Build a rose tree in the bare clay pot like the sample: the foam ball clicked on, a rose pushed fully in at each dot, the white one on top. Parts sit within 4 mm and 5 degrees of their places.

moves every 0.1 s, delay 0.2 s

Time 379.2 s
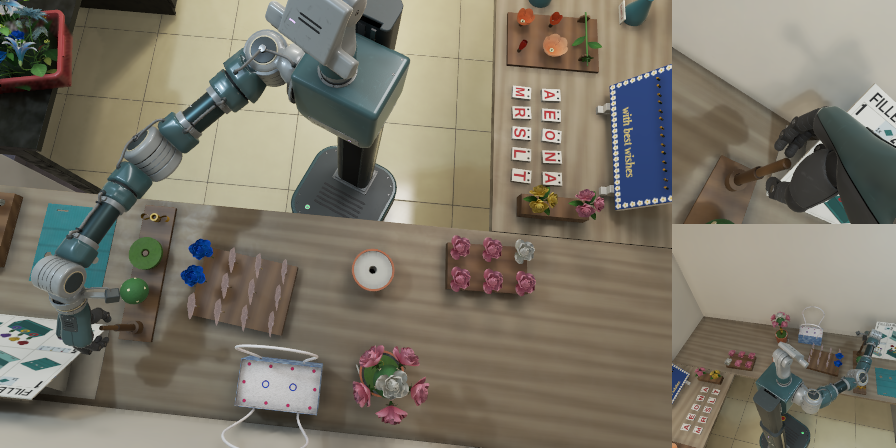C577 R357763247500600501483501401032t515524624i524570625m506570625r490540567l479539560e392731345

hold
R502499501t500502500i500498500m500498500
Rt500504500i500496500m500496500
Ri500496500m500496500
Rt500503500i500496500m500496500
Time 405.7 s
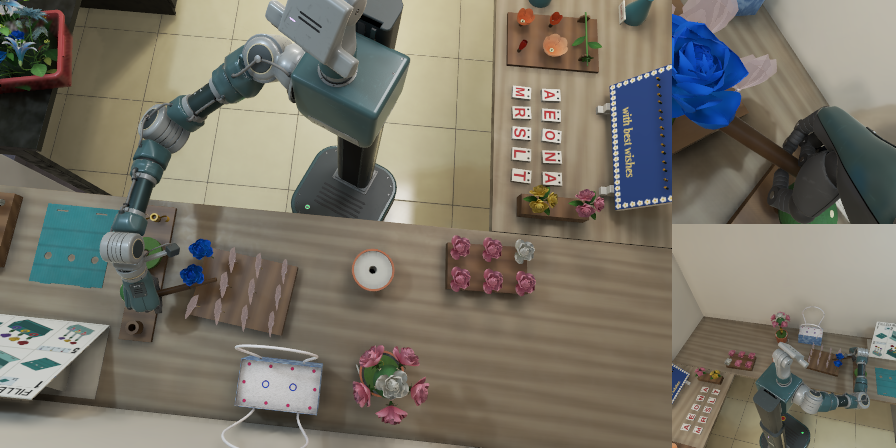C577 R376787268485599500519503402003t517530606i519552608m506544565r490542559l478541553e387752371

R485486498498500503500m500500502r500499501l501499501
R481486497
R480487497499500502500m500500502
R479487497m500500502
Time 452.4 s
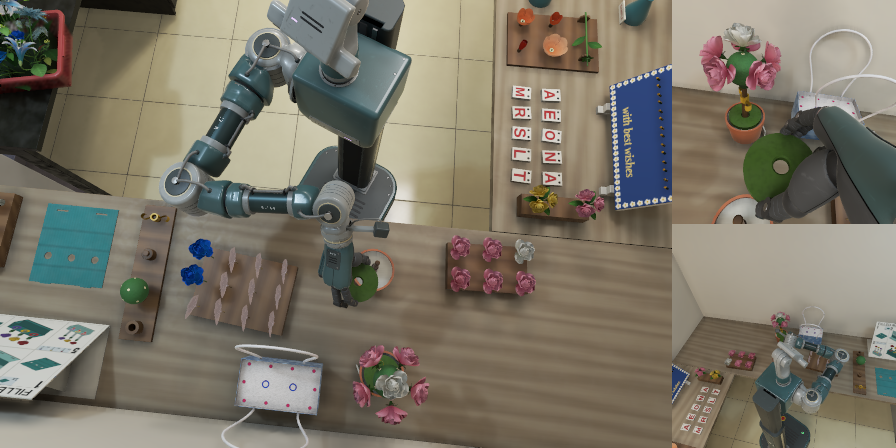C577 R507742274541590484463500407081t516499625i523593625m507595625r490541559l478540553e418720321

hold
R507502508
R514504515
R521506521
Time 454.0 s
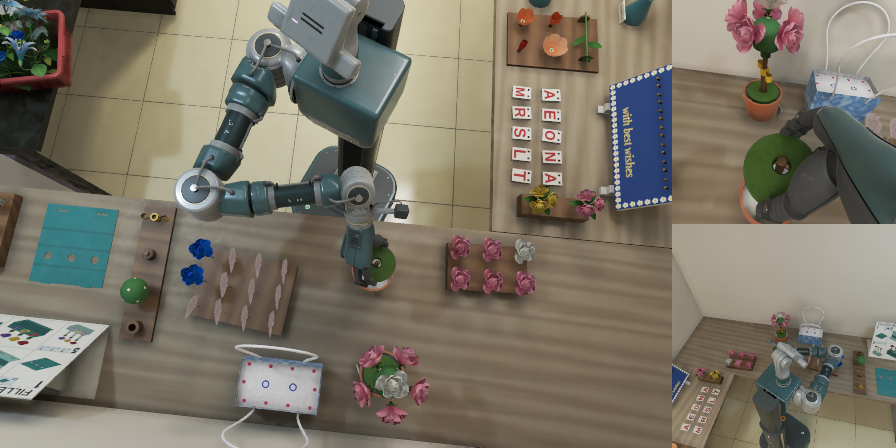C577 R519758286542589484462500407081t516499624i523593626m507595625r490541559l478540553e426720317

R501524501e499531505
R501522501e499526505
R501523501e499517504
R501524500
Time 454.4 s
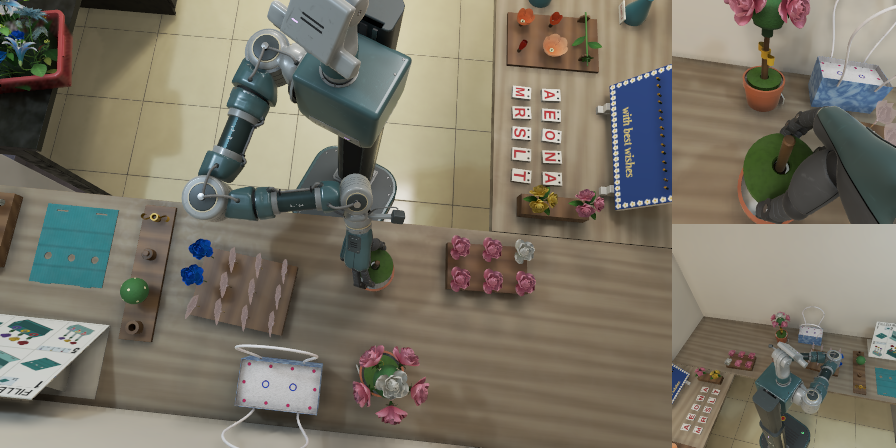C577 R519769286542589484462501407081t516499624i523593626m507595625r490541559l478540553e425731318

R501525501
R501522501i501496500m499498500
R500515501t500504501i501497500m499499500
R500508501t500501500i500499500
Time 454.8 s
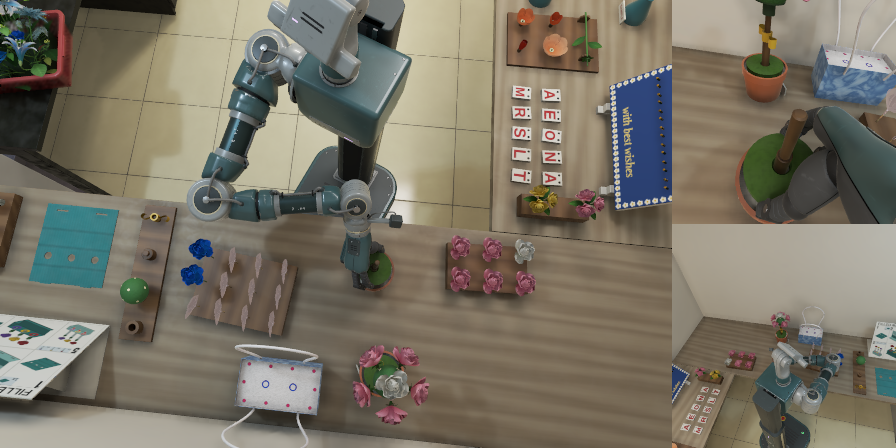C577 R519780286542589484462500407081t516499624i524593626m507595625r490541559l478540553e426737320

R501503501t500499500i499501500m501501500
Rt500499500i499502500m501502500
Rt500498500i500502500m501503500
Rt500498500i500503500m500503500
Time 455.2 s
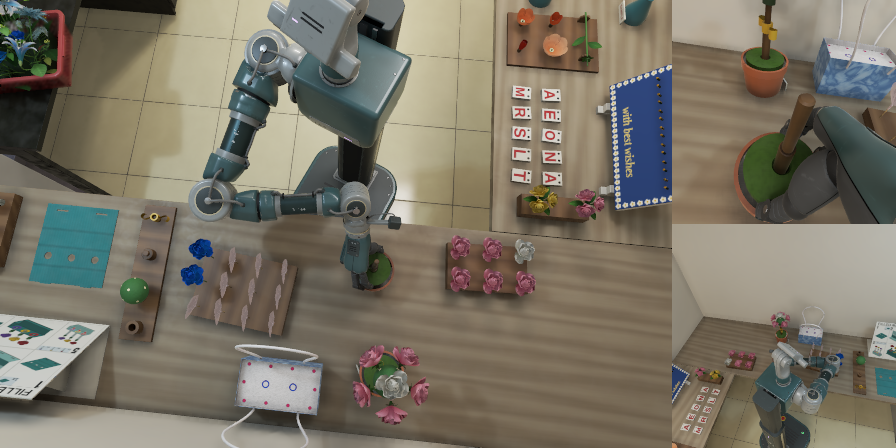C577 R519781286542589483462500407084t515497624i523595625m507597625r490541559l478540553e426738320

Rt500495500i500506500m500505500r500500502l500500502
Rt500493499i500508500m499507500r500500503l500499504
Rr500500504
Ri500503499l501499504
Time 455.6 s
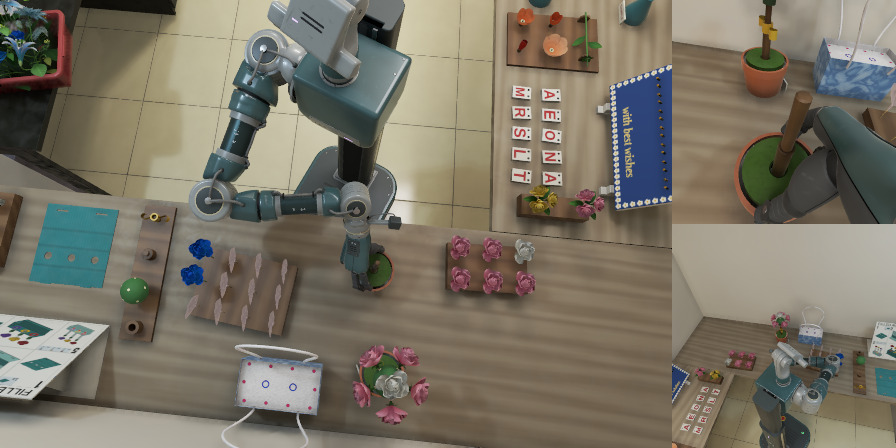C577 R519781286542589484462500407095t515491624i523601625m507602625r490541561l478540555e426738320

Rr500500502l501500502
Ri500501500r500500502l501500502
hold
Rr500499501l500500501
Rr500499501
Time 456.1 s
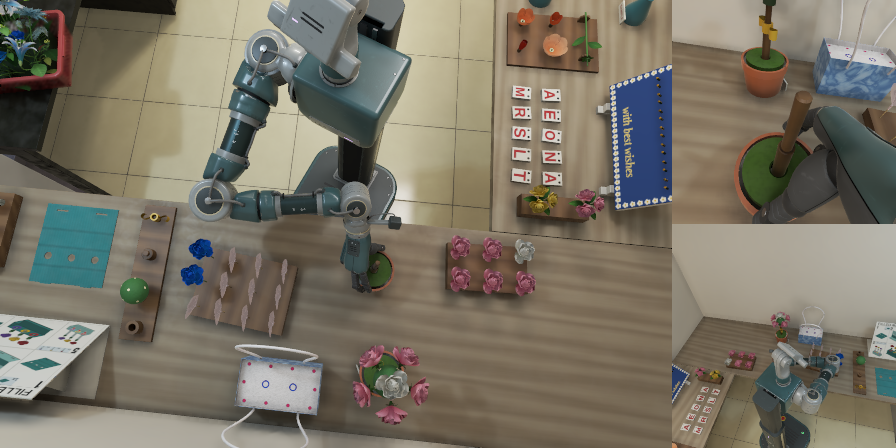C577 R519781286542589484462500407096t515489623i523605625m507605625r490541565l479539559e426738320

hold
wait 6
R496490502
R491479504e489487501
R485468506e484480502
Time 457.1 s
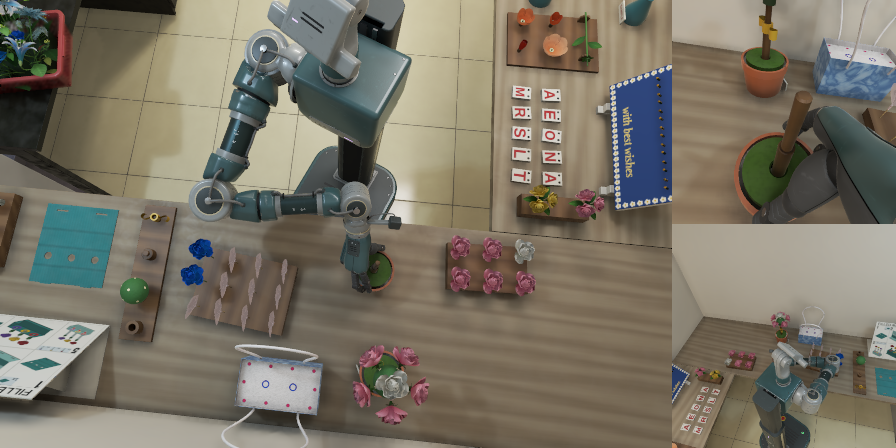C577 R518779286542589483462500407096t515489623i523605625m507605625r490540566l479539560e425738320

R482461507t500507501i500497501m500497500e482475503
R480456506501498502500t500512501i500492501m500492500
R477454505502497504500t499515501i500488501m500488500
R468458502502496505500t499512500i500490499m500488500
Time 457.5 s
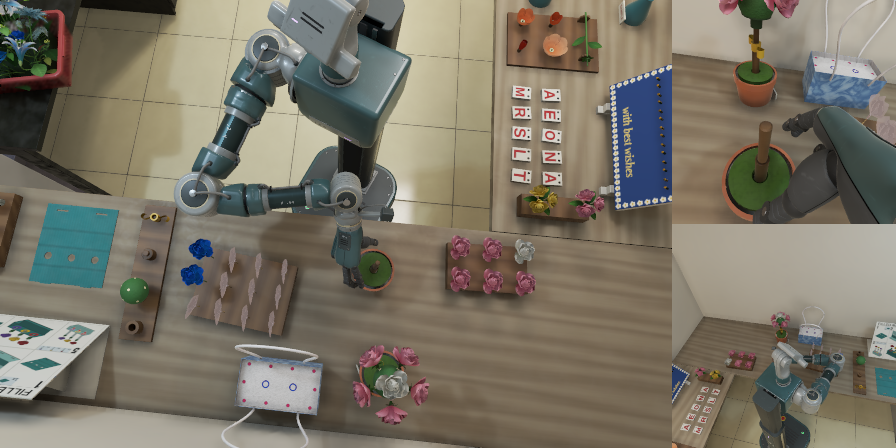C577 R510763289540590485464500407086t516498624i523598626m507599625r490540566l479539560e418728321

R459464500502496505500t500512500i500491499m500488500
R451473499502497505500t500513500i500490500m500488500e456477531
R448479500502497505500t500507500i500488500m500488500
R446485500501497505500t500504500i500489500m500490500
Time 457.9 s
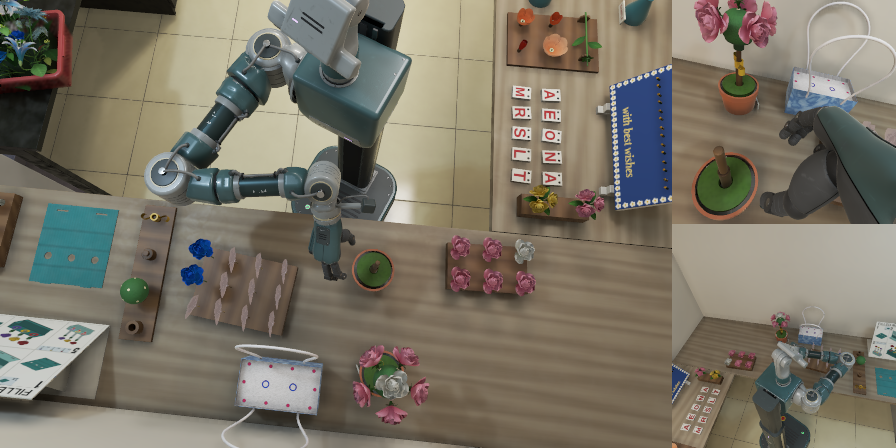C577 R495751289535593488468501405059t515512625i523586625m507586625r490540566l479539560e405718329

R446489501501497505500t500503500i500495500m500495500
R445492502501497504500i500497500m500497500
R445494503501497504500t500499500i500499500m500499500e467497551
R444498505501498504500t500504499i500496499m500496499r500500499l500500499e470498554
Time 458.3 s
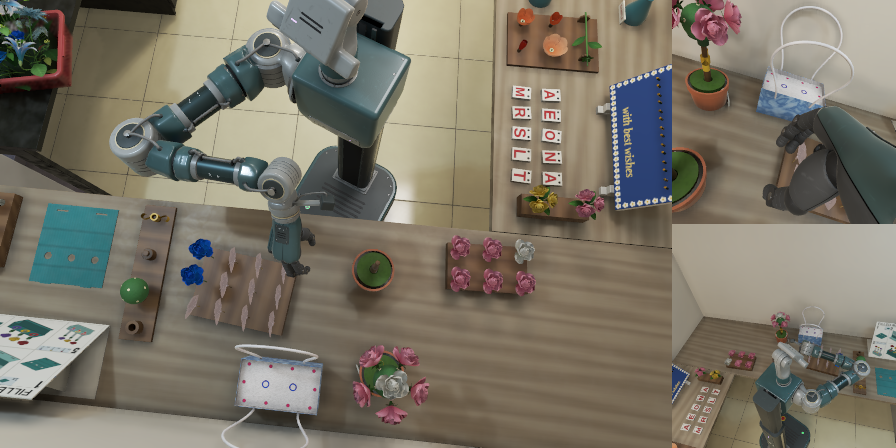C577 R469745289529595492472500404044t515517625i523576625m507576625r490540566l479539560e388715347

R444499507501498504500t500501500i501499500m500499500r500500501l501500500
R445501509501498504500t500504500i500499500m500499500r500499500
R445503510501498504500t500499500i500501500m500502500r500500501
R446505512501498504500t500499500m500501500
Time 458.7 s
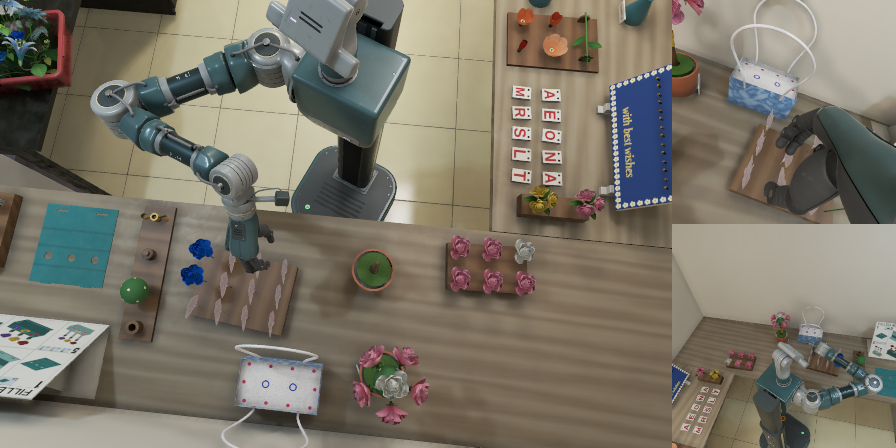C577 R449745292525597493475500403041t515519624i524575625m507574625r490540566l479539559e378715369

R446506513501498503500t500499500i500501500
R447507515501498503500
R447509516501498504500
R448510518501498504500
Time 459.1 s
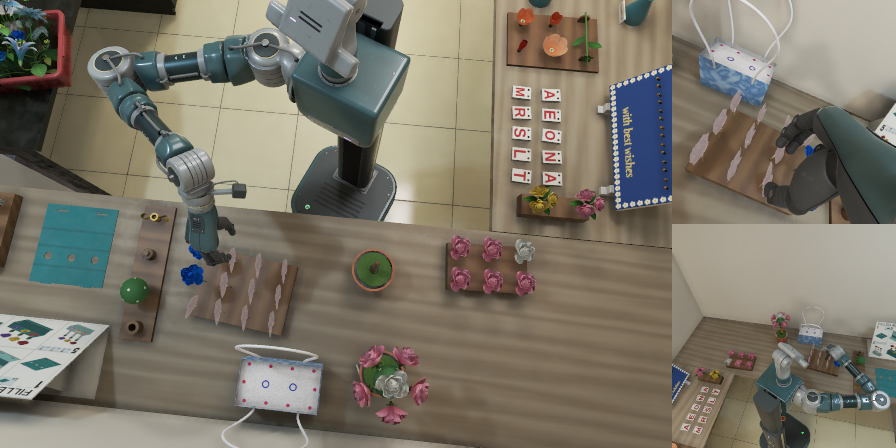C577 R423748298520598496478500402042t515518624i523575625m507575625r490540566l479539560e374717390

R449511519500497504500e503498546
R449513521500497504500e505496545
R450514522501498504500
R452516522501498504500
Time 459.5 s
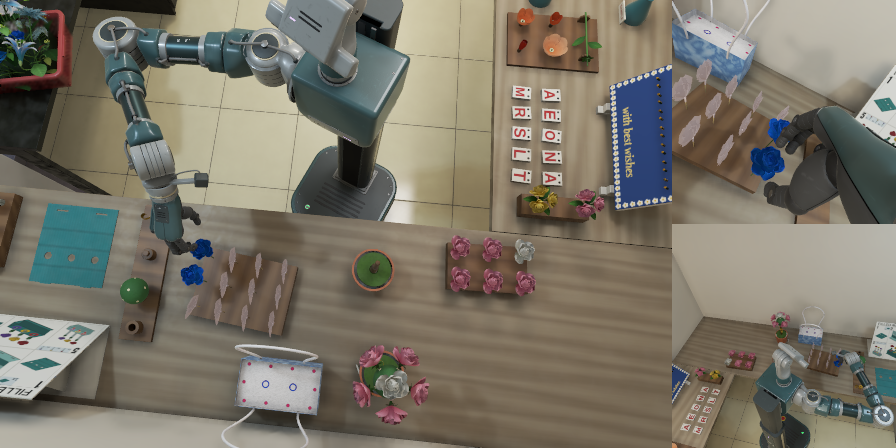C577 R404752305516599497481500402042t515518624i523575625m507575625r490540566l479539560e375716408

R453518522501498504500
R454522524500498504500
R455524524500497504500
R458528524501497505500
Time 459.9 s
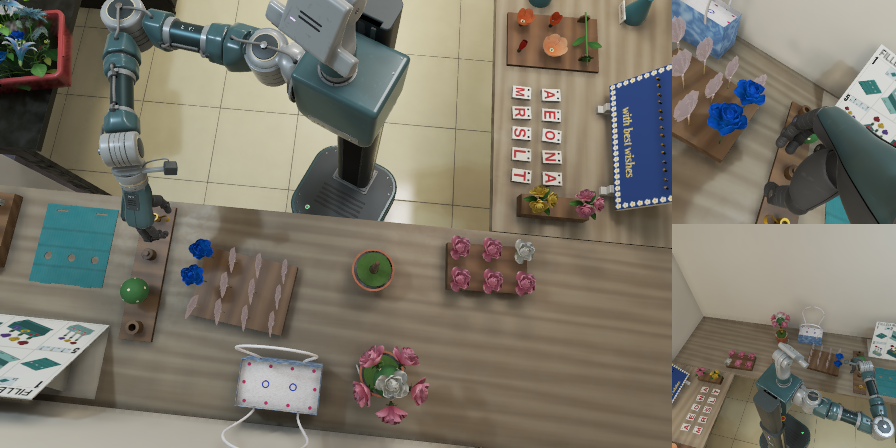C577 R382761315510599498484500401042t515518624i523575625m507575625r490540566l479539560e378716421

R461532522501497506500
R470535518501497506500
R479535513500497505500
R489529507500498504500
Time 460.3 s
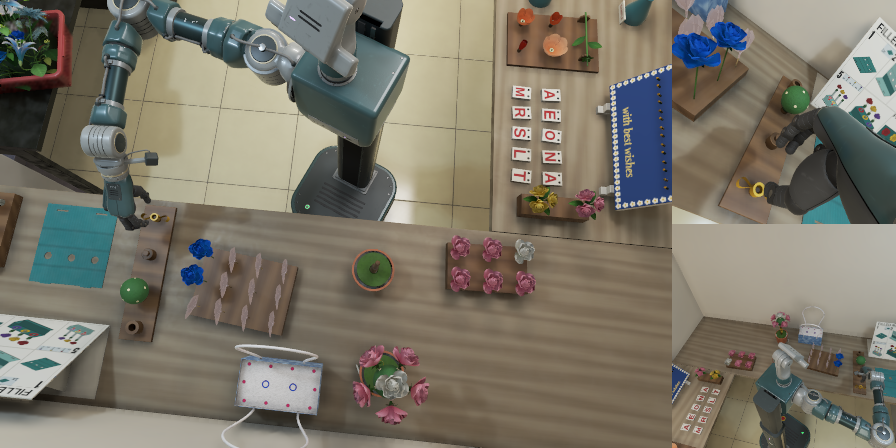C577 R367774323503600500489500401042t515518624i523575625m507575625r490540566l479539560e381716428

R496521504500498503500
R500510501
hold
hold
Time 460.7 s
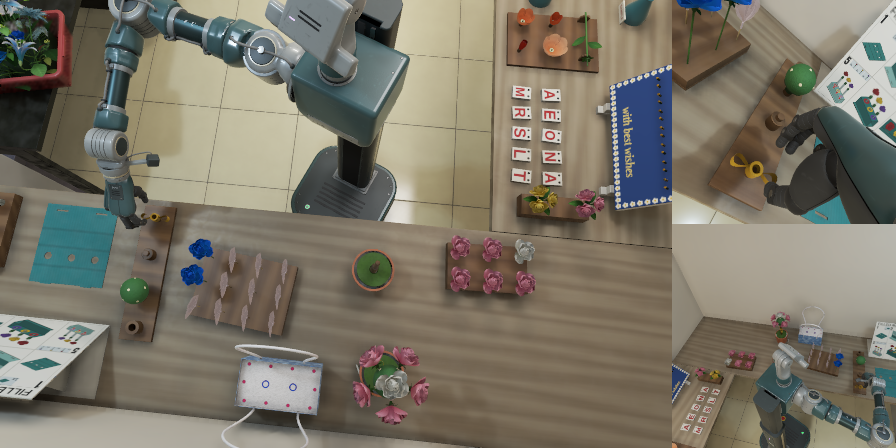C577 R364782325500600500491500400042t515518624i523575625m507575625r490540566l479539560e381717428

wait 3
R503499500
hold
R502498500
hold
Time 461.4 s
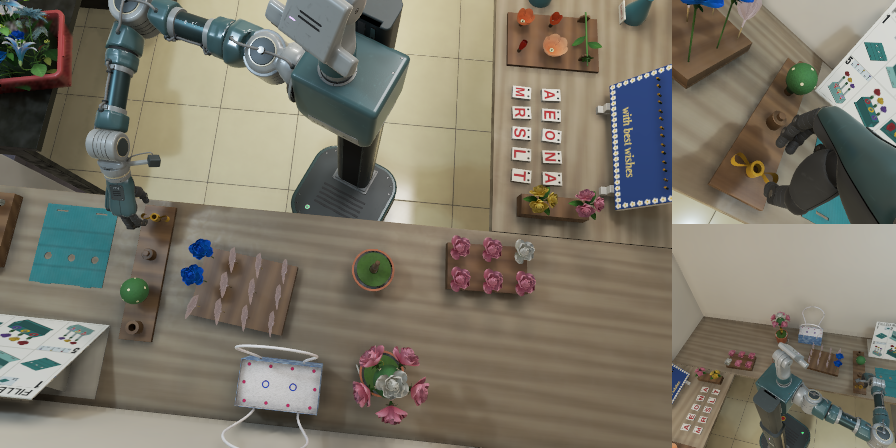C577 R365782325500600500491500400042t515518624i523575625m507575625r490540566l479539560e381717428

hold
hold
R502508500
R503516499
R504523498501500501500
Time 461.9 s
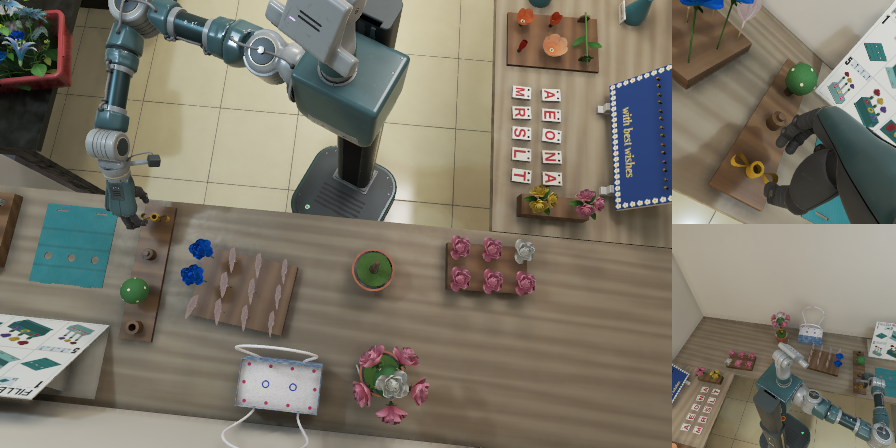C577 R365784324500600500491500400042t515518624i523575625m507575625r490540566l479539560e381717428

R503524498
R503523498
R502520500
R502516500
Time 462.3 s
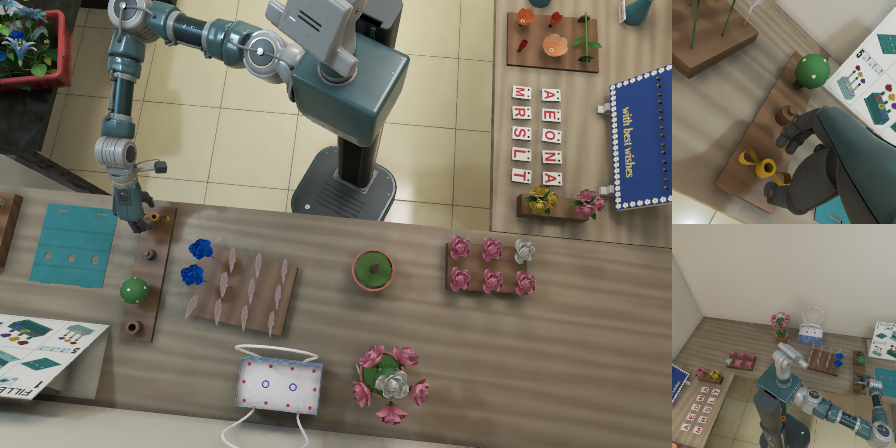C577 R365793323500600501491501400042t515518624i523575625m507575625r490540566l479539560e380719425

R502512500
R502506500
hold
R501500501
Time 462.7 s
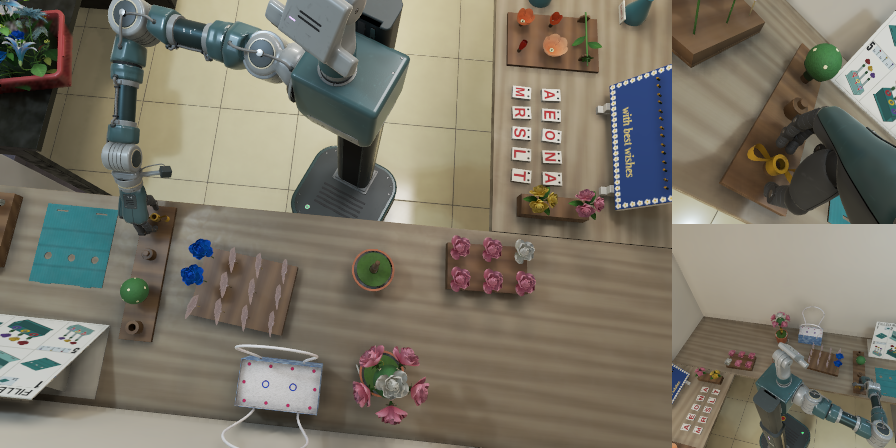C577 R365797323499600500491500400042t515518624i523575625m507575625r490540566l479539560e379721423

Rt500503500i500498500m500498500
Rt500505500i500496500m500495500
Rt500505500i500496500
Rt500504500i500496500m500495500
Rt500504500i500496500m500495500
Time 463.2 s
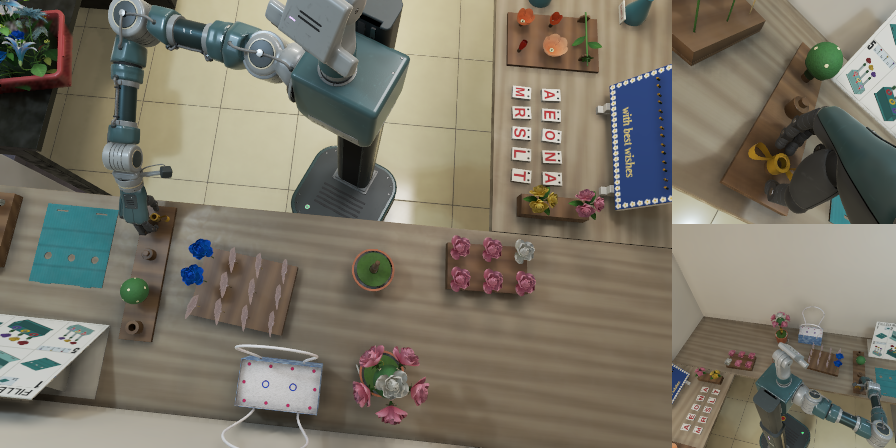C577 R365798324500600500491500400033t515523624i523571625m507571625r490540566l479539560e379721423

Rt500504500i500496500m500495500
Rt500504500i500496500m500495500
Rt500504500i500496500m500495500
Rt500504500i500496500m500495500
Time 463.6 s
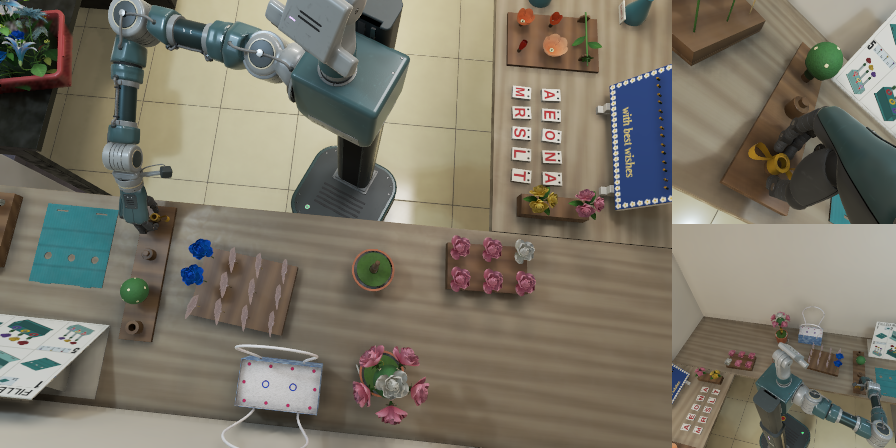C577 R365798324500600500491500400024t515527624i523567625m507565625r490540566l479539560e379721423

Rt500504500i500496500m500495500
Rt500504500i500496500m500495500
Rt499500500i500495500m500495500
Rt500503499i500499499m500499499
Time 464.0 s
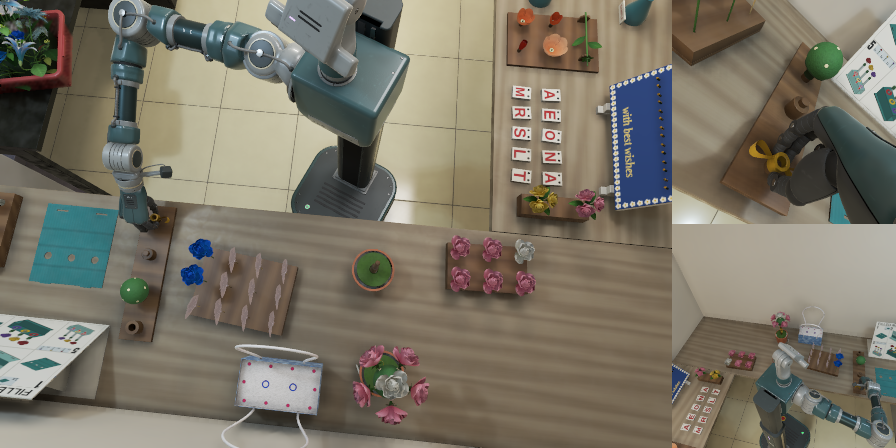C577 R365798324499600500491500400016t515530625i524563625m507560625r490540566l479539560e379721423

Rt500508497i500499499m500498498r500500498l500500498
Rt501511497i500499499r500500497l500500497
Ri499497500m499497499r500500497
Rt500507498i499496499r500500497l501500497
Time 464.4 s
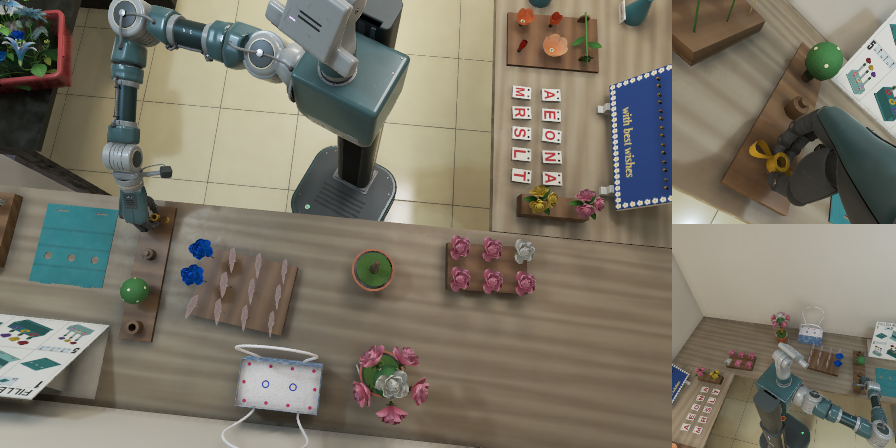C577 R365798324500600500491500400014t515532624i524563625m507559625r490540564l479539557e379721423

Rr500500497
Ri499495498r500500497l501501498
Rr500500497l500500498
hold
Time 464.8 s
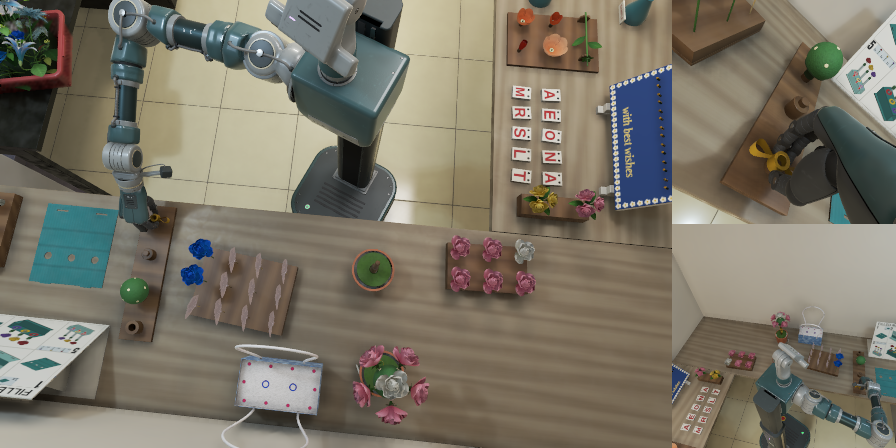C577 R365798324500600500491500400013t515532624i523562625m506559625r490540560l479540555e379721424

Rr500501497l500500498
R502493500
R502483500
R502471500r499501499l500501499
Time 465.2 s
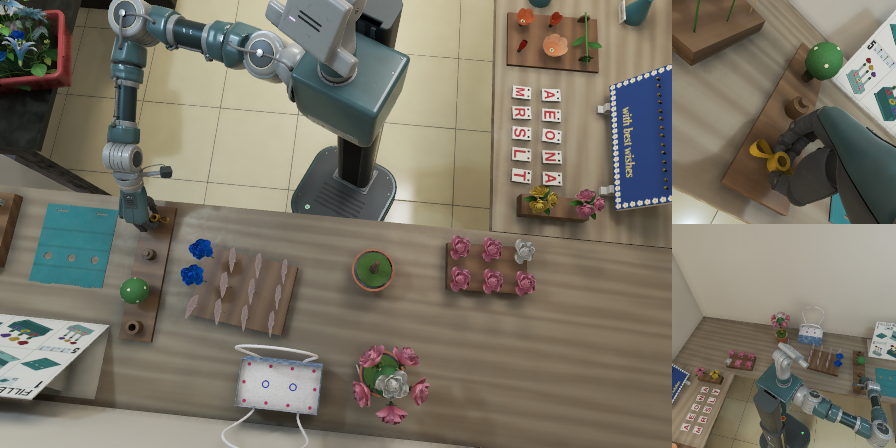C577 R365796323500600501491500400013t515532624i523562625m506559625r490541557l479540552e379721424

R504462499500499500500
R511456497500498500500
R521453494500497500500r500501499l500501499
R531454491500496500500
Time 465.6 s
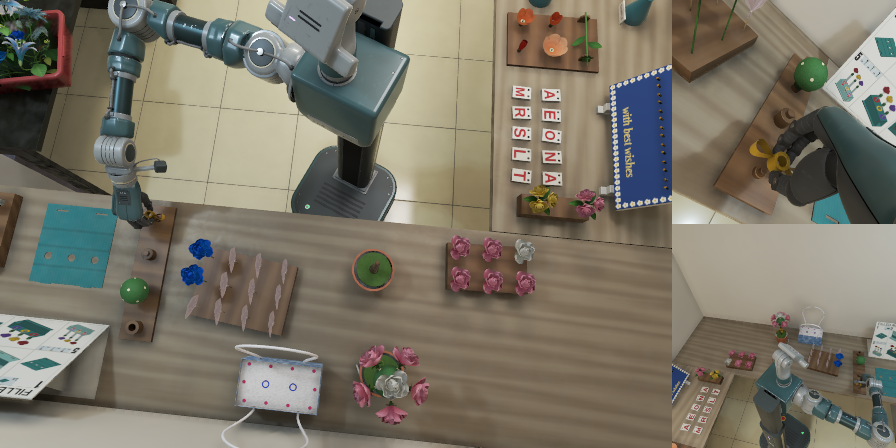C577 R368781323499600500492500400013t515532624i523562625m506559625r490541557l478541552e380718426

R539457489500496500500
R543461487500496499500
R546464487500497499500e494497487
R547467487500497500500e493496483
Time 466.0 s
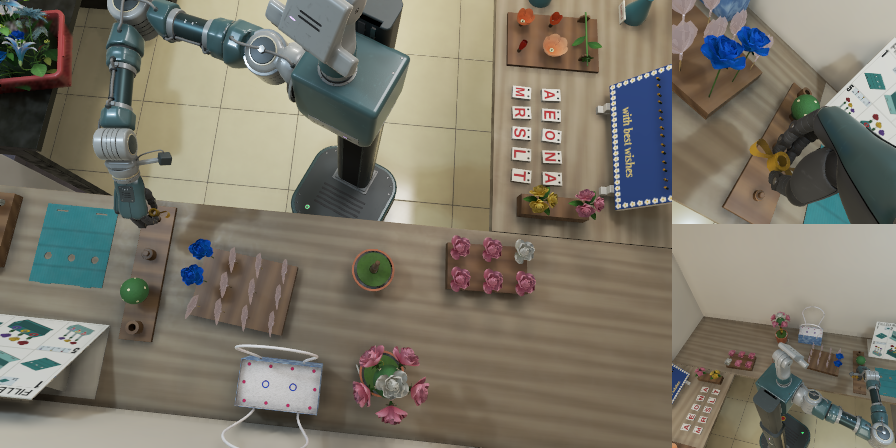C577 R381766319499600500497500400013t515532624i523562625m506559625r490542556l478541551e380717425

R549469486500497500500
R551472486500497500500
R551473486
R552474486500498500500
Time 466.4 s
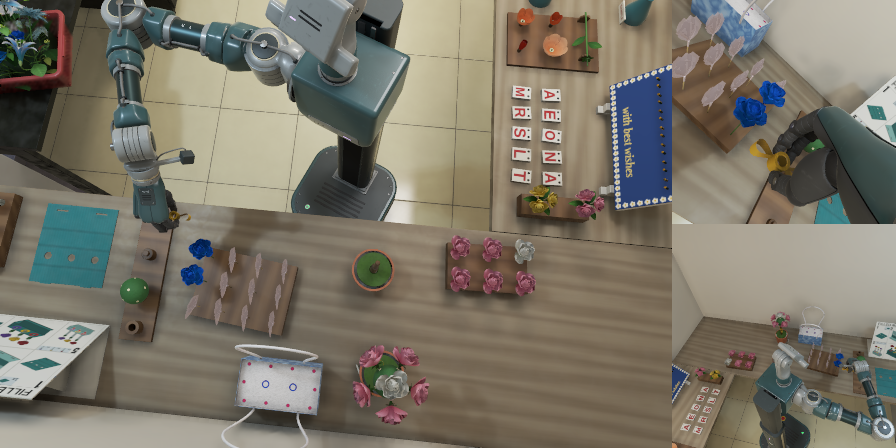C577 R400753314500600500501500400013t515532624i523562625m506559625r490542556l478541551e377716416

R553475485500497499500
R553477485500497500500
R553478485500497500500e499489451
R554480485e502484448
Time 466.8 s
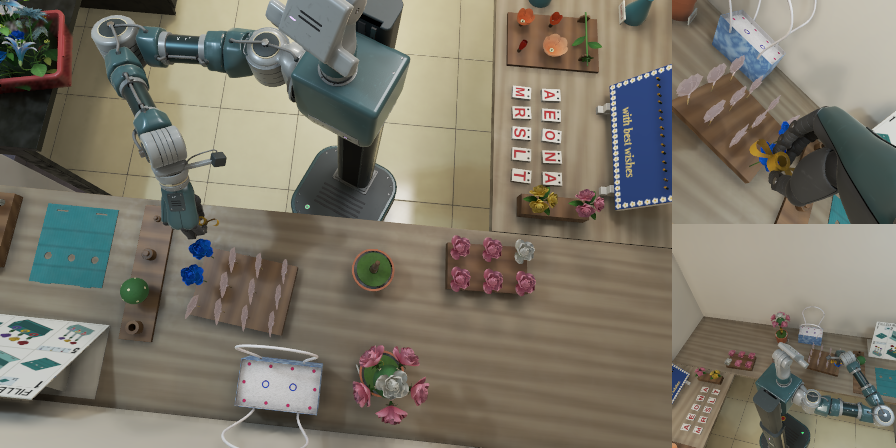C577 R420744308500600500504500400013t515532624i523562625m506559625r490542556l478541551e374715398

R555481486500498500500
R555482485500497500500
R555483485
R555485485500498499500
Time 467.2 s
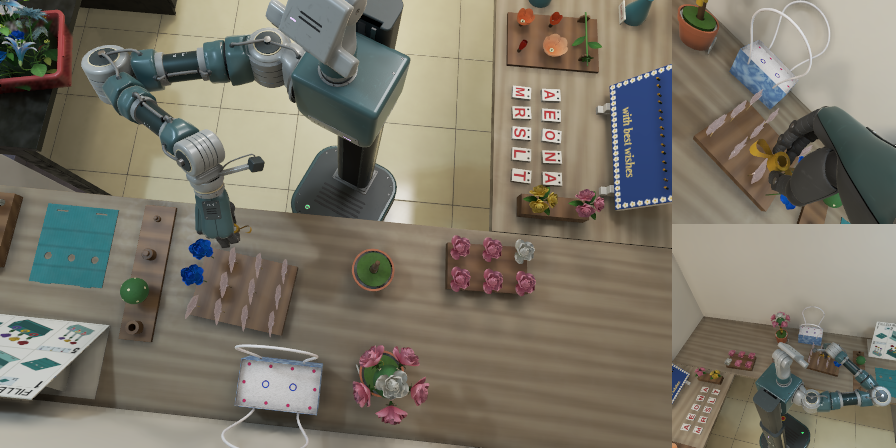C577 R444735301500600500508500400013t515532624i523562625m506559625r490542556l478541551e376708375

R556486485500497500500
R556487485500497500500e529480449
R556489485500497500500
R556491485
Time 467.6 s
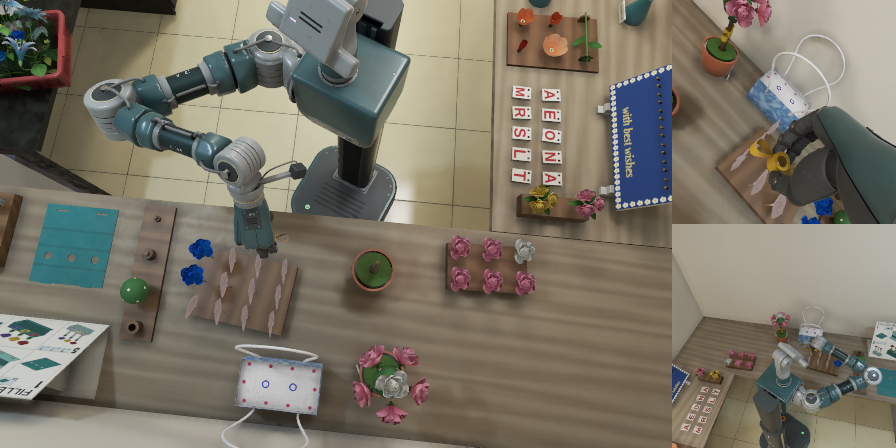C577 R466730294500600501512501401013t515532624i523562625m506559625r490542556l478541551e387701352

R556493485499497500500
R557495484499497500500
R557498485499497500500
R556504485500497499500e544493468
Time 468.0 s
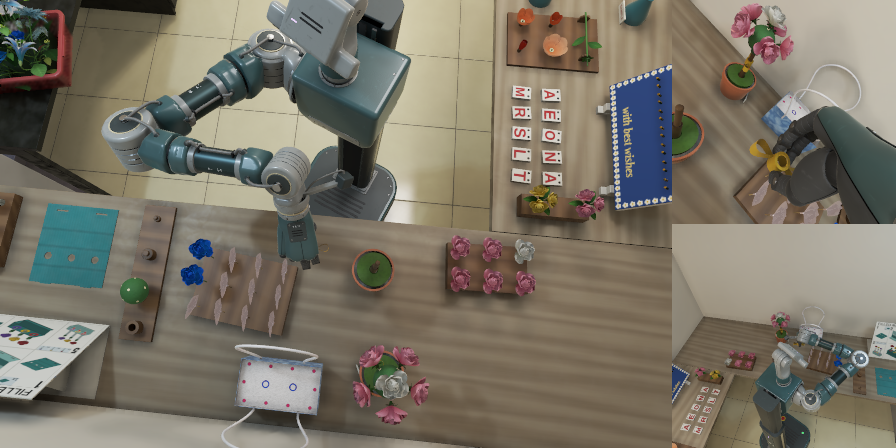C577 R486727289500600500515500401013t515532624i523562625m506559625r490542556l478541551e403694334

R555510485500496499500
R549517487499495500500
R540525490499495500500
R526527494499496500500e518509489
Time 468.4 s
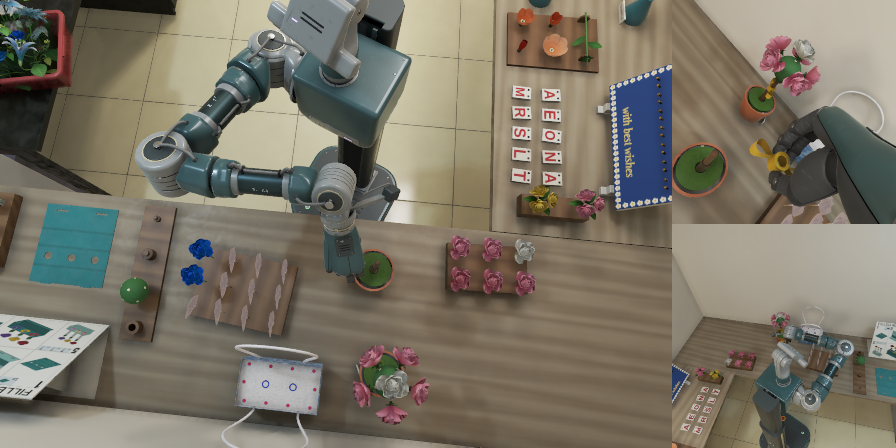C577 R507731282500600500520501402013t515532624i523562625m506559625r490542556l478541551e421693322

R513524497e507499497
R504515500e501494501
R501507502500499500500e498495502
hold
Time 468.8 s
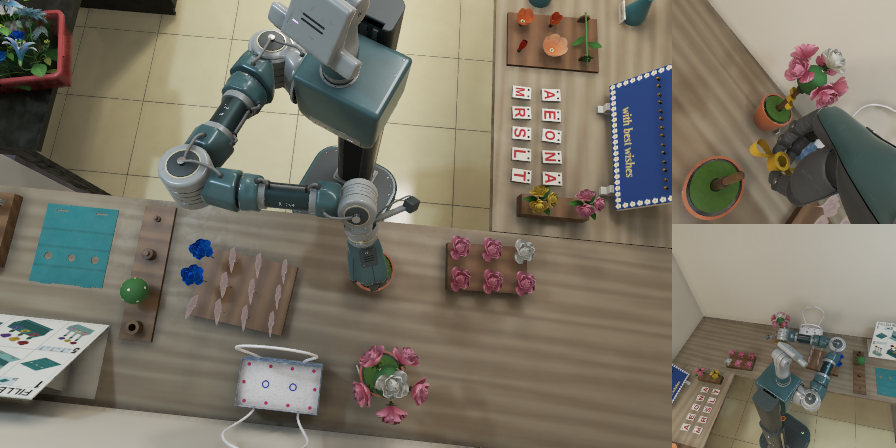C577 R514741280500600500524500403013t515532624i523562625m506559625r490542556l478541551e426694319

Rt500506499m500496498r500501500
hold
hold
hold
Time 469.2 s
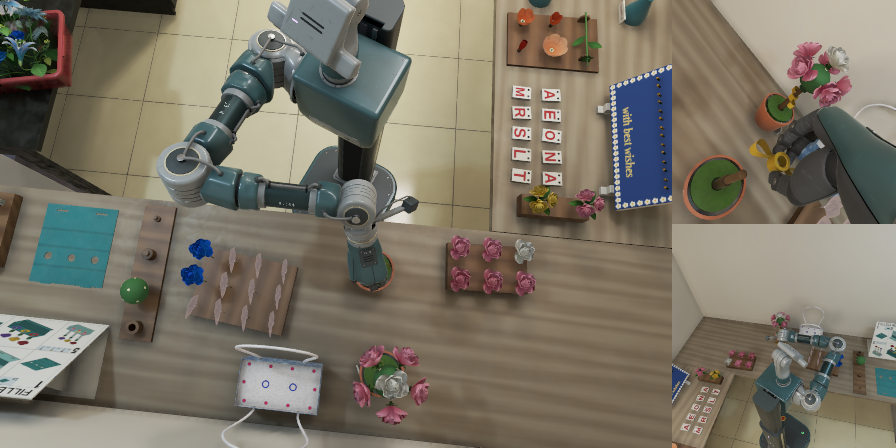C577 R514741280500600500525500403014t515532624i523562625m506558625r490543556l478541551e426693319

R500500501
hold
Rt500508498m501498499
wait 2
R505506507501500499500
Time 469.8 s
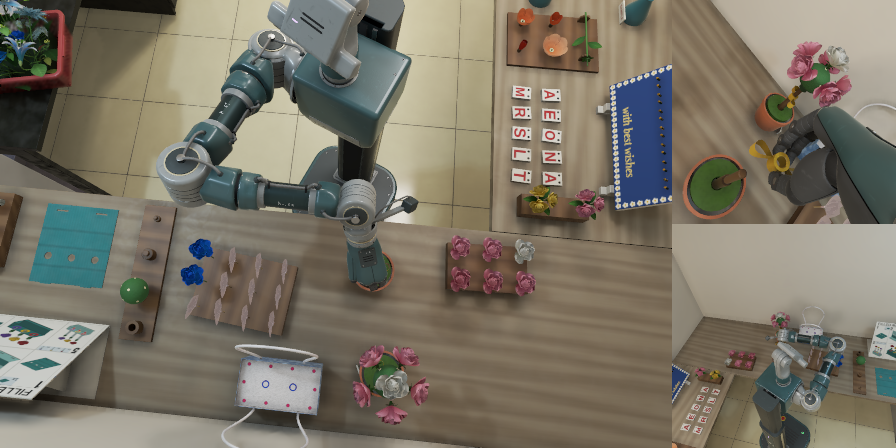C577 R514741280500600500525500403014t515532624i523562625m507559625r490543556l478541551e426693319

R509512512502500498500e503502498
R511516513502500498500e504501498
R509514510502500498500e504502498
R506512507
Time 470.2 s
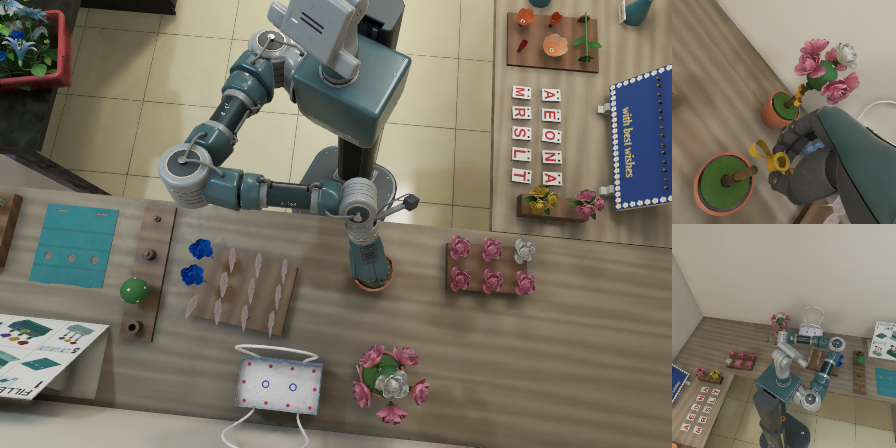C577 R517745284502600502525502403014t515532624i523562625m507559625r490543556l478541551e427693319

R503510504
R501509502
R500510501
R500512501
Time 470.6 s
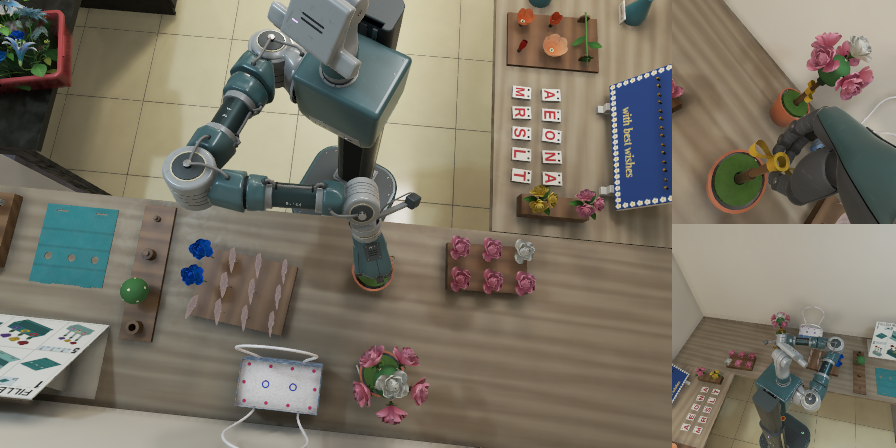C577 R518749286503600503525503403014t515532624i523562625m507559625r490543556l478541551e428695318

R501515501
R501521501
R501527501e500523496
R501529501e498532496
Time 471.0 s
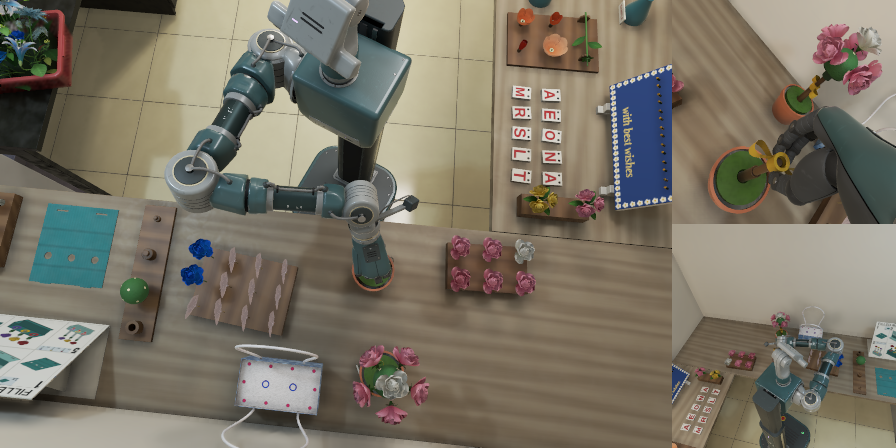C577 R518757285503600504525503403014t515532624i523562625m507559625r490543556l478541551e428699317

R501526501e498537497
R501520501
R501514501t501506498i500497499e499523499
R501507501t500502500i500499500m500499500e500515500
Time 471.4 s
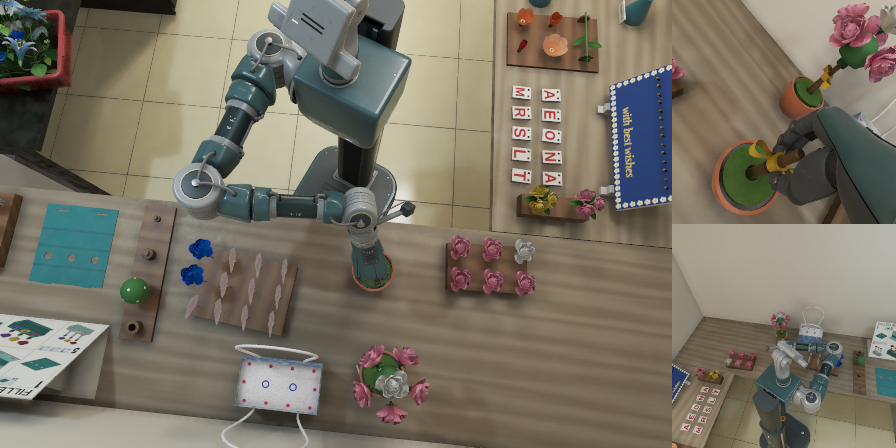C577 R518766285503600504525503403014t515532624i523562625m507559625r490543556l478541551e427712316

Rt500499500i500501500m500501500
Rt500499500i500501500m500502500
Rt500498500i500502500m500503500
Rt500498500i500503500m500503500
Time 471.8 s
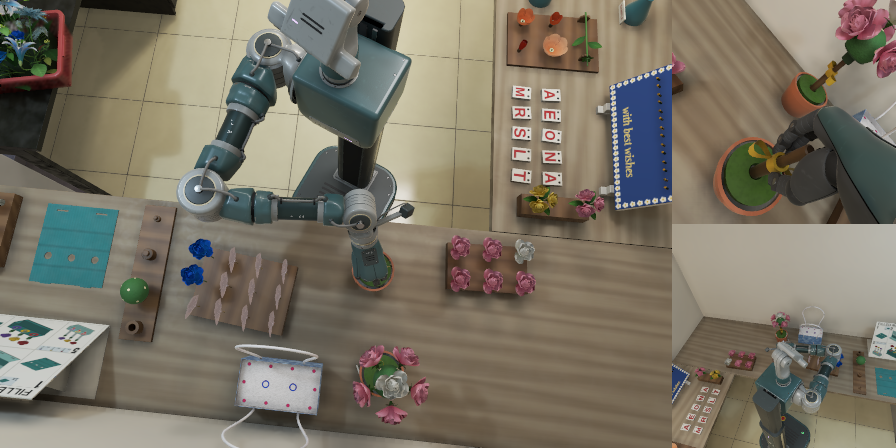C577 R518768285503600503525503403017t515530624i524563625m507560625r490543556l478541551e427715316

Rt500495500i500506500m500507500r500499501l500499501
Rt500494500i500506500m500508500r500500503l501497503
Ri500503501r500499504l501498505
Rm500504501r500498507
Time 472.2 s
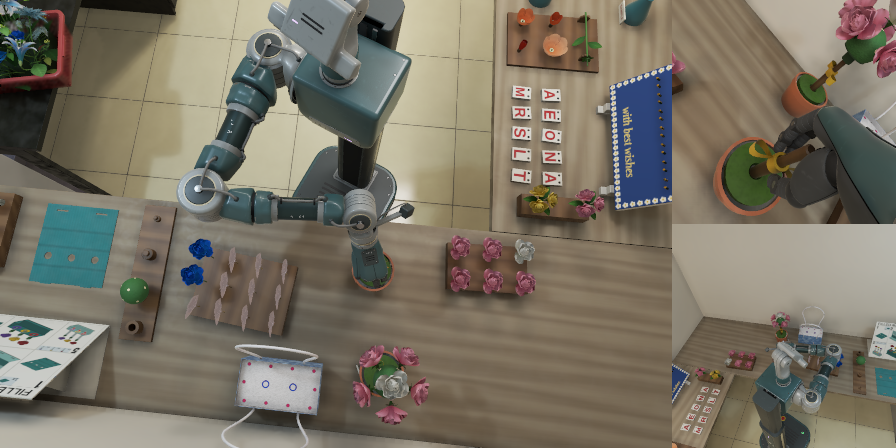C577 R518768285503600503525503403027t515526624i524569625m507567625r490542557l478540552e427715316

hold
Ri500500499r500499505l500501503
Rr500500502
Ri500501500r500500502l500500502
